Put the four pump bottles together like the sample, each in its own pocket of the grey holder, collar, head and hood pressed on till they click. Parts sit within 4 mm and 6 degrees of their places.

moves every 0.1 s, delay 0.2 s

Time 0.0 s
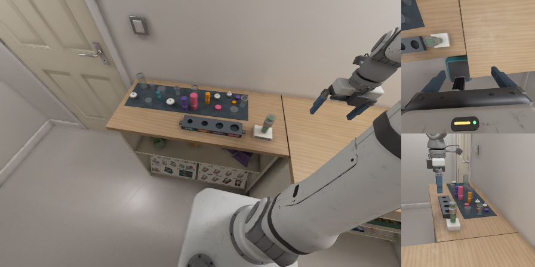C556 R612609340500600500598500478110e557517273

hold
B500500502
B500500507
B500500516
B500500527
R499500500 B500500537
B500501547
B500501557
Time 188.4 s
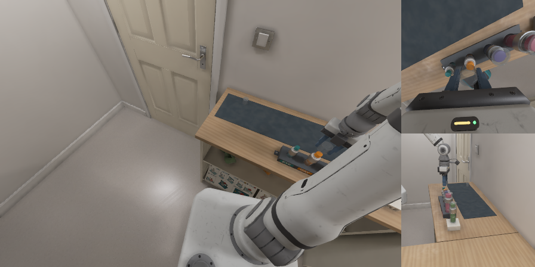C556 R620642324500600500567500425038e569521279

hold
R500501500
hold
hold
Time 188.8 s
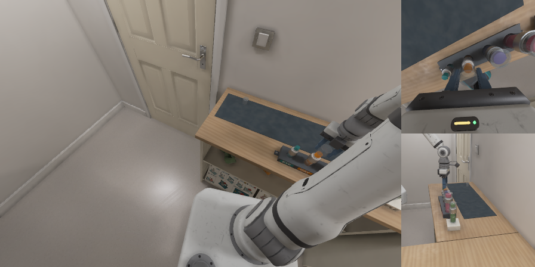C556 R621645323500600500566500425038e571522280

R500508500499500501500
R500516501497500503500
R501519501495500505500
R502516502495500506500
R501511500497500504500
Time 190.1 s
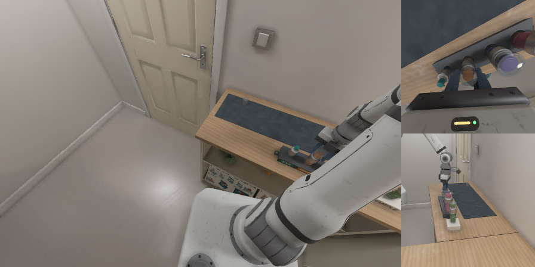C556 R620655323496600496566500425038e578526286

hold
hold
R500504500
R500507500
R500510500
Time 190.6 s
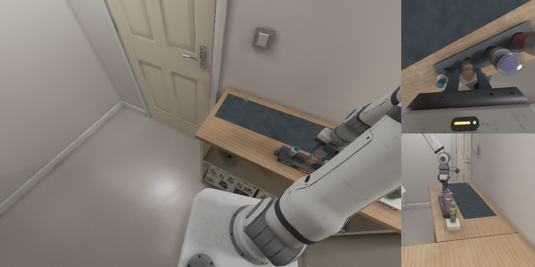C556 R621655323500600500566500425038e576525284

R500512500
hold
hold
R500506500
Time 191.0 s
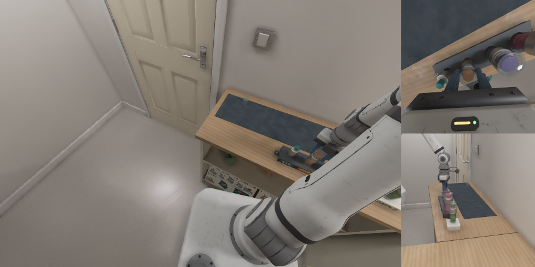C556 R621655324500600500566500425038e577525285

R500501500
R500497500
R500494500
R500494500
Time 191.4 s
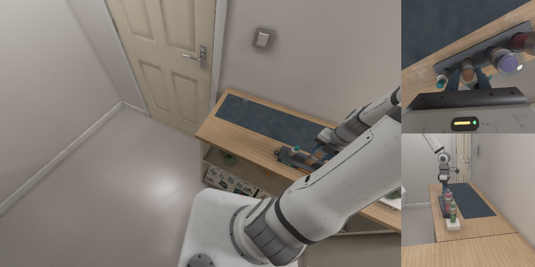C556 R621655323500600500566500425038e576525284

R500497500
hold
R500499500
hold
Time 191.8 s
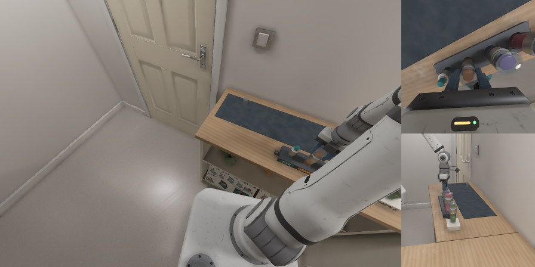C556 R621654323500600500566500425038e575524284

R500503500
R500506500500500500513
R500505500
hold
hold
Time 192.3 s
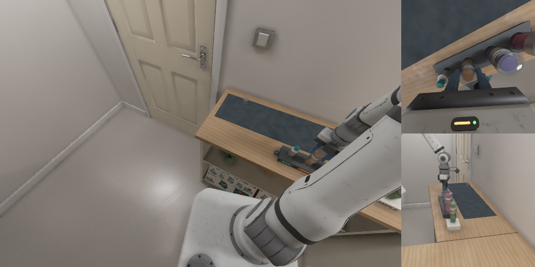C556 R621655323500600500566500425038e576525284

hold
hold
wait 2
R500492500
R500483501500500500496
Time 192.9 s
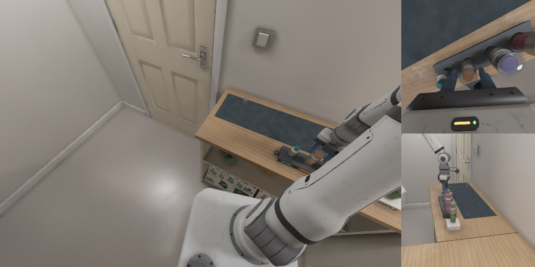C556 R621655323500600500566500425051e576525285

R497474505
R493471512501498499500
R485479527501496499500
R478490541501494499500
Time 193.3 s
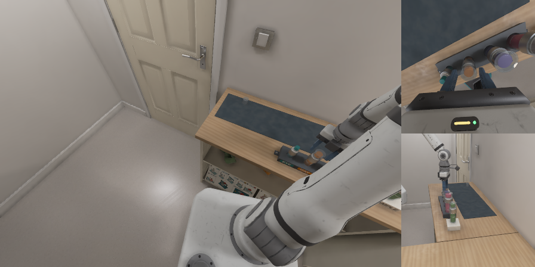C556 R620649324500600500566500425051e573523282

R475500549502493499500
R474505549502493499500
R474507548502493500500
R474507549502492499500
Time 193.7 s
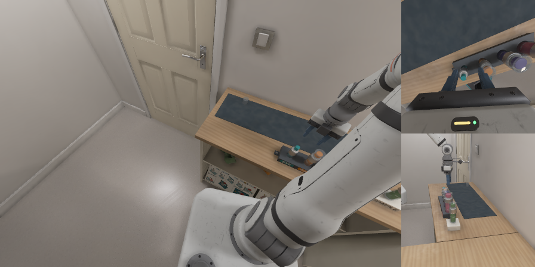C556 R612643339502600502572500430047e568522285

R474508549503492499500
R474508548503493499500
R475508548502493500500
R475508548502493499500
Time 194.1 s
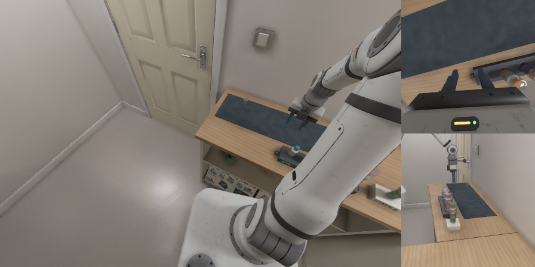C556 R601646359503600504579500439047e566526296

R474508548502493499500
R474507548503493499500
R474507548503493499500
R475508548502493499500
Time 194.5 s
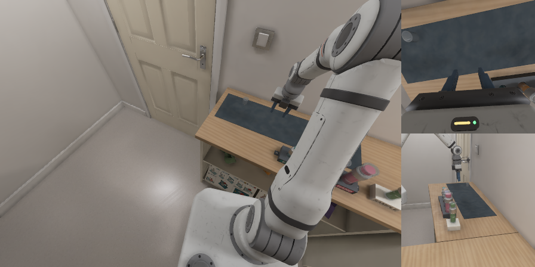C556 R590650380504600507585500447047e563532309

R474508548502492499500
R474508548502492499500
R474509548502493499500
R475511546502493499500
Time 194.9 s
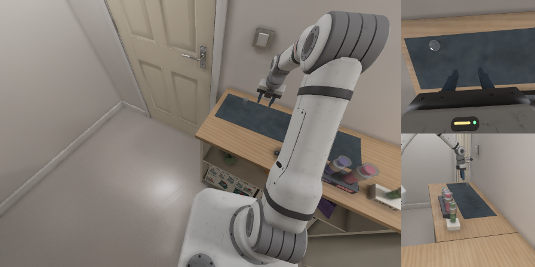C556 R580653400505599510590500456047e559541321

R479514540502494500500
R484516532502495500500
R490517520
R494516511
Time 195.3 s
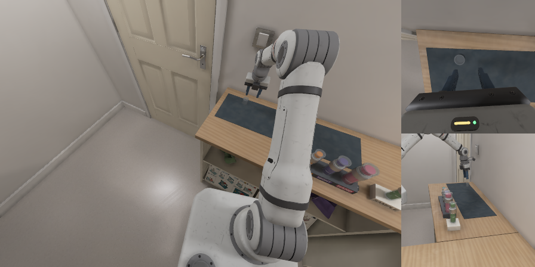C556 R569657419505599512594500466047e555553333

R497512504501499500500
R499508501
hold
hold
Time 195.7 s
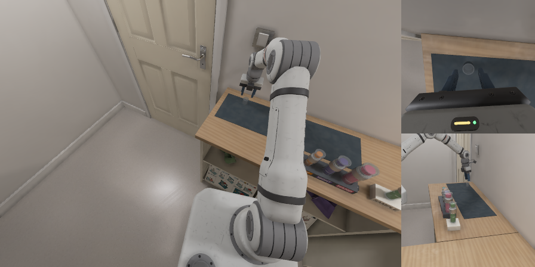C556 R566664425505599514595500468047e553559338

hold
R501510500
R501520500
R501523500
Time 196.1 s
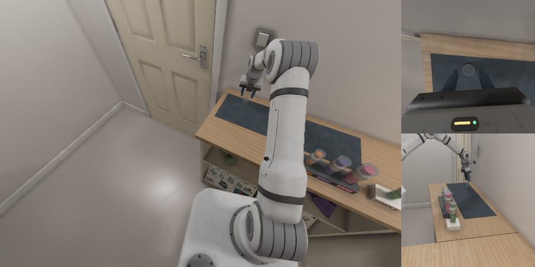C556 R566665425505599514595500469047e553560338

R500519500
R500514499
R500510500500500500474
R500505500
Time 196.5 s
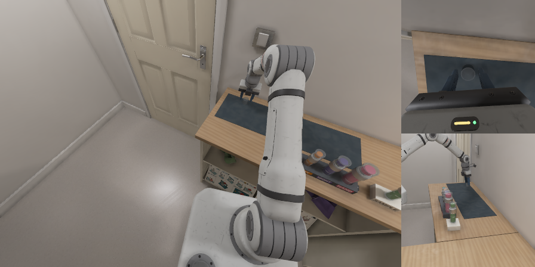C556 R567673425505599514595500469047e554564341

R500502500
R500500500
hold
hold
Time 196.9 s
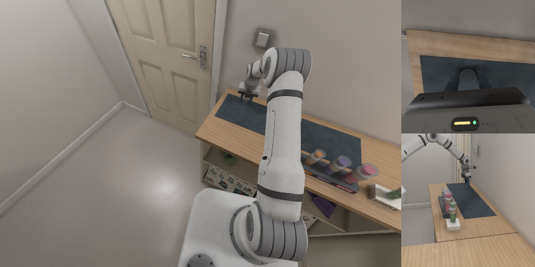C556 R567676426505599514595500469035e554566342

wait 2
R501492498
R502484494500501500500
R506477483500502500500
R511476473500503500500
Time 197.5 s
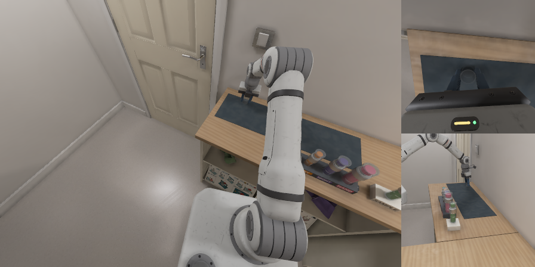C556 R567674425505599514595500469032e554565341

R516476462500504500500
R519478454500505500500
R520481449500505500500
R520483449499505500500
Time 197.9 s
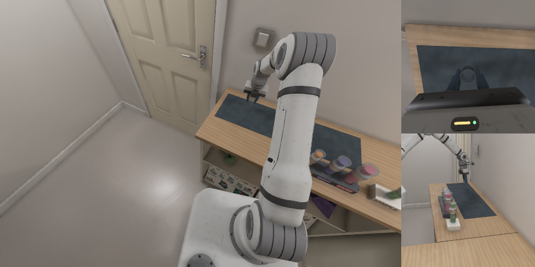C556 R572665412505599514593500464032e556553333

R520484449499506500500
R520483449499506500500
R521483449500505500500
R521484449500505499500
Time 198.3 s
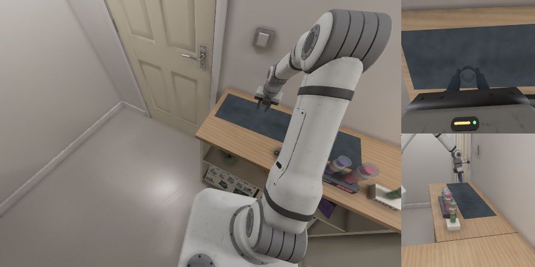C556 R580658391506599514590500456032e559539318

R520484449499506499500
R520484449499506500500
R521484449499505500500
R521484449499505500500
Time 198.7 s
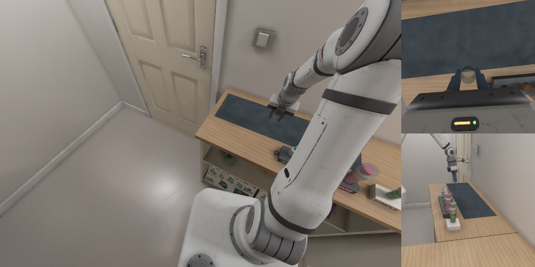C556 R589651369508599513586500449032e560528303

R520485449499505500500
R520487450500506500500
R519492455500505500500
R516498463499504500500
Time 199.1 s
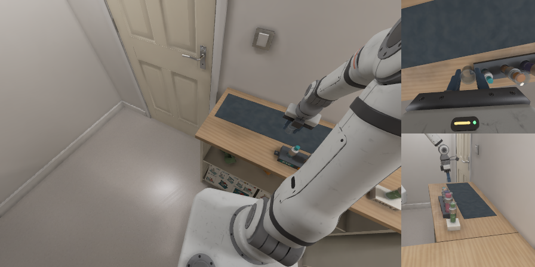C556 R597645348508599513582500443032e560521286

R511506475499503500500
R507511485
R503512493
R501508499
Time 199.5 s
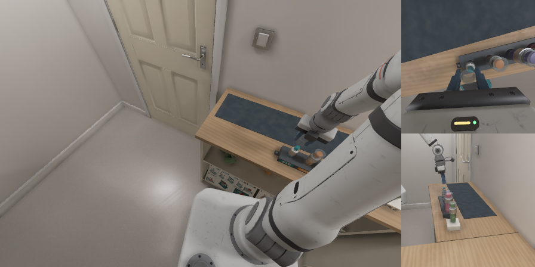C556 R603645334509599512579501439032e560518277

R500504500
hold
R500500500
hold
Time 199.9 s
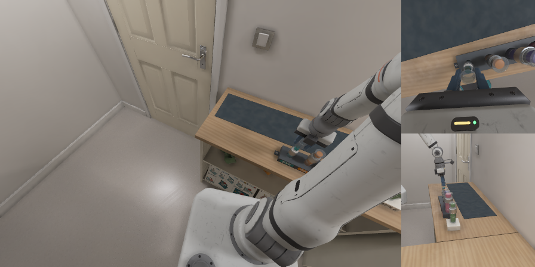C556 R603648333509599512579500439032e561519279

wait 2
R500508501499500500500
R500516501497500502500
R501519502495500504500
R501516502494500505500
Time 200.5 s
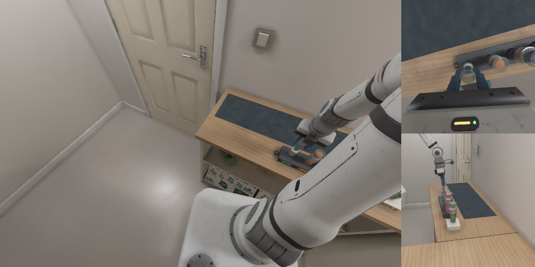C556 R604649333509599511579500439032e562520280

R501510501496500503500
R500506500
R499503498
R498502497
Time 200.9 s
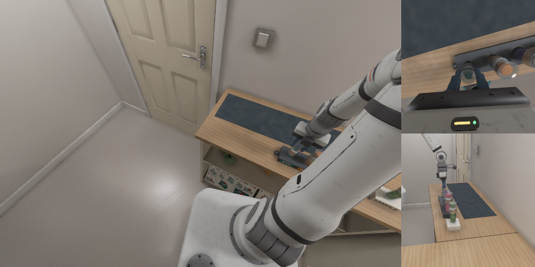C556 R604656334503600504579500439032e568523287

R499501498502500498500
R499501499504501497500
R500502500505500496500
R500502501505500496500
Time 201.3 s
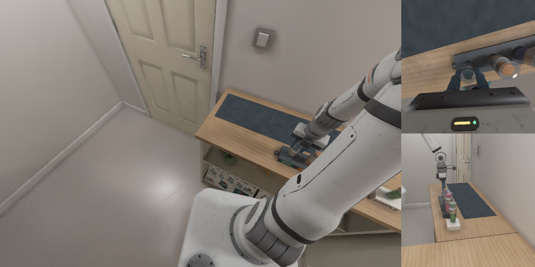C556 R603657333504600505579500439032e568523287

hold
R500501500501500499500
hold
hold
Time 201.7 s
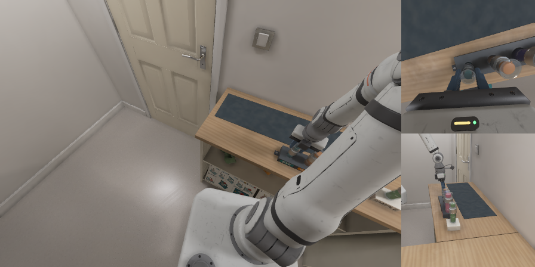C556 R603657333509599511579500439032e567522286

R500505500
R501508500
R500510500
R500512500
R500513500
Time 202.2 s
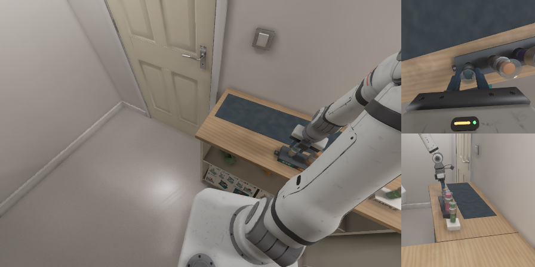C556 R604658334510599512579500439032e567522287

hold
hold
R500506500
R500501500
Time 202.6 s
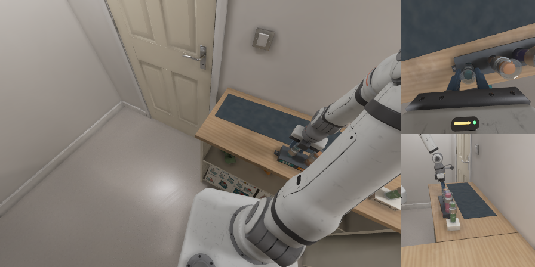C556 R604658334510599512579500439032e567523287

R501497500
R500494500
R500494500
hold
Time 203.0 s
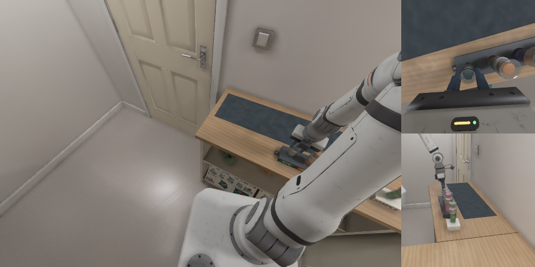C556 R603657333510599512579500439032e566522286

hold
hold
hold
R500503500
R500506500500500500513
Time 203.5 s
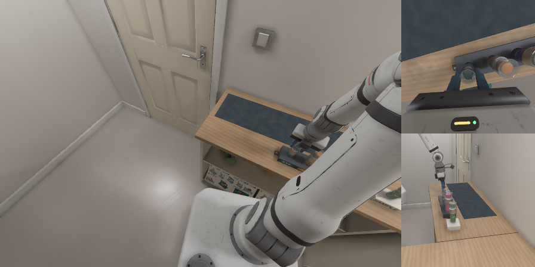C556 R603656333509599512579500439032e566522285

R500505499
R500502499
hold
hold
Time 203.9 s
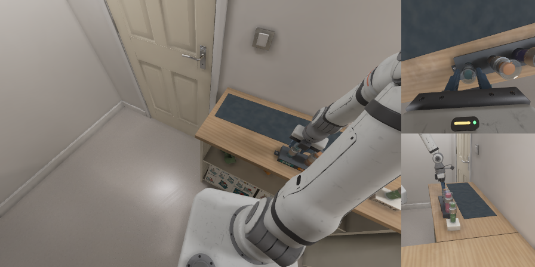C556 R603658333510599512579500439043e566522286

hold
hold
R500493500
R500486500
R500477500
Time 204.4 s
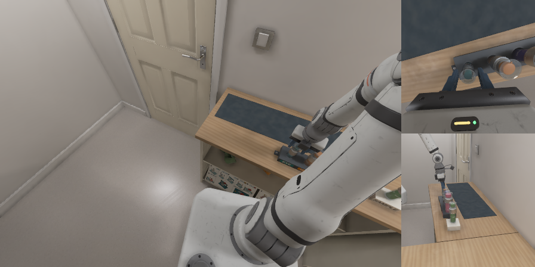C556 R603658333509599511579500439045e567522286

R500470500500500500534
R500463501
R499459500
R500461500
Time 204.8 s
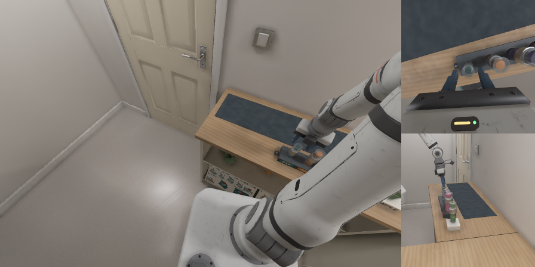C556 R603647333510599512579500439052e562519280

R500467500
R500476500
R500483500
R500489500
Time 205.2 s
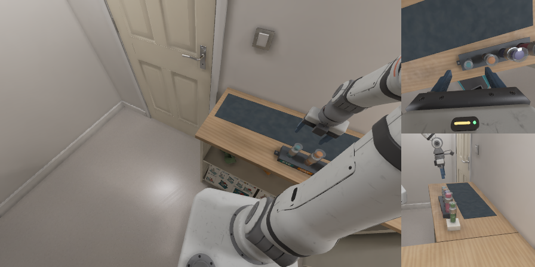C556 R603632333510599512579499439079e554516270

R501493501
hold
R500499500
hold
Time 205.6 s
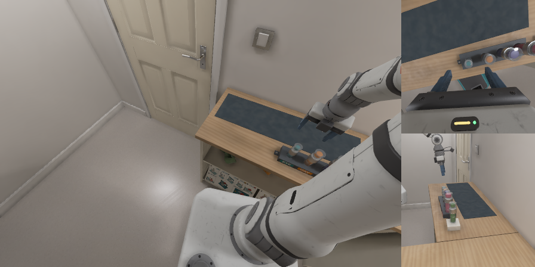C556 R603627333510599511579499439079e552515267

hold
hold
hold
R500501500
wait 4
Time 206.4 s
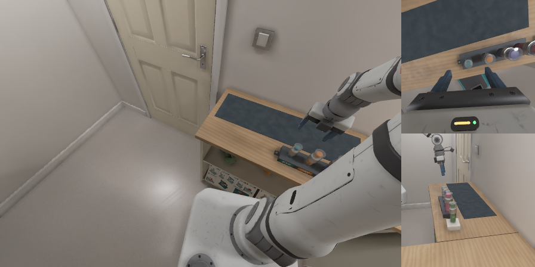C556 R603628333510599511579499439079e552516267

hold
hold
hold
hold
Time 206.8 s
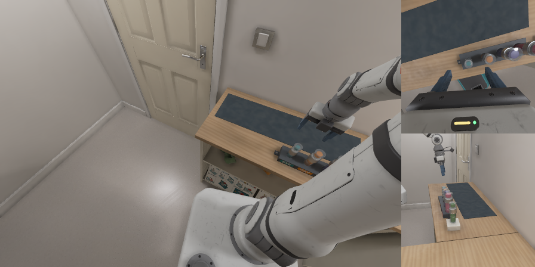C556 R603628333510599511579499439079e552515267

hold
hold
hold
hold
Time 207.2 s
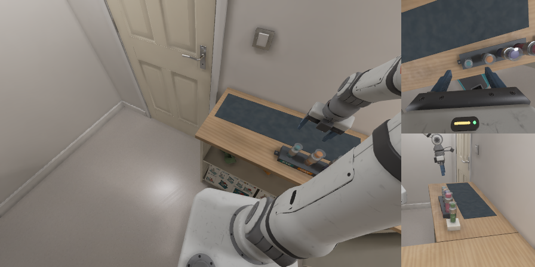C556 R603628333510599511579499439079e552515267

done
